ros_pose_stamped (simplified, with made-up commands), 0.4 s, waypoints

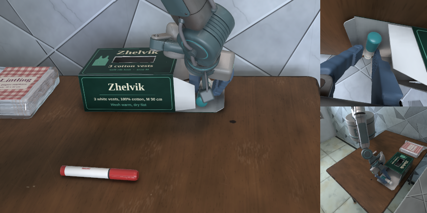R 763 242 28, 37 57 -73, -70 69 18, 28. Camera 255 -423 443, 45 75 -48, 83 -55 -8
pose: {position: {x: 0.7628, y: 0.2418, z: 0.0283}, orientation: {x: -0.332, y: 0.870, z: 0.216, w: 0.295}}
gripper: {position: 0.0277}

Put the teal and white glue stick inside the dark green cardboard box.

pose: {position: {x: 0.7640, y: 0.2406, z: 0.0434}, orientation: {x: -0.333, y: 0.869, z: 0.216, w: 0.297}}
